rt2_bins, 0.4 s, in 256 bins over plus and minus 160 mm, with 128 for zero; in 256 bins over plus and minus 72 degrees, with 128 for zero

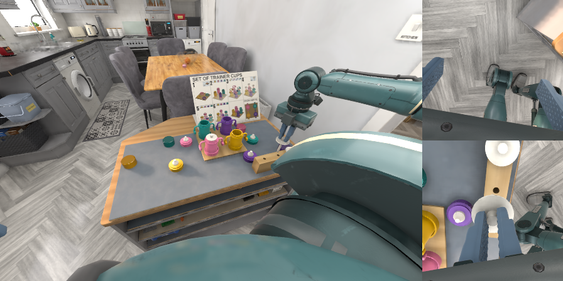R 245 -523 172, 0 0 -100, -100 2 0, 12. L 419 279 199, -1 1 -100, 11 -99 -1, 110. Base. Head -38 41. Camera 95 -52 512, 59 -47 -66, -62 -78 0

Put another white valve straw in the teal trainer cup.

0 187 149 158 128 128 128 254 128 128 128 128 128 128 0 128 128 128 128 128
